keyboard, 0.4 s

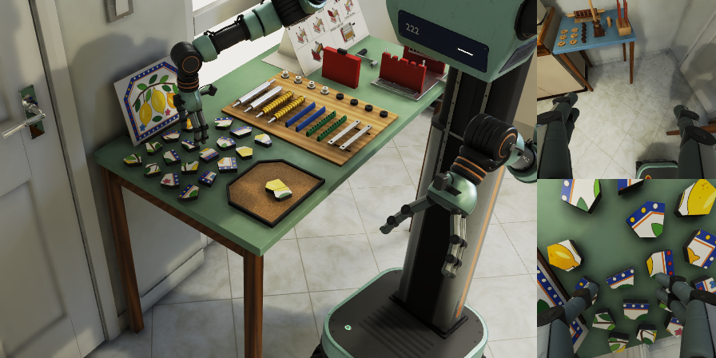R -202 1069 1537, 0 100 0, 55 -1 -83, 78, tips 0 -48 146, 12 47 147, -12 47 147. L 283 832 842, -53 70 -48, -62 8 78, 126, tips 0 75 145, 12 -74 147, -12 -74 147. Base. Camera 1130, 1 63 78, 100 -2 0

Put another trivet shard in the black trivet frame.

R> a9 f3 w7 e1
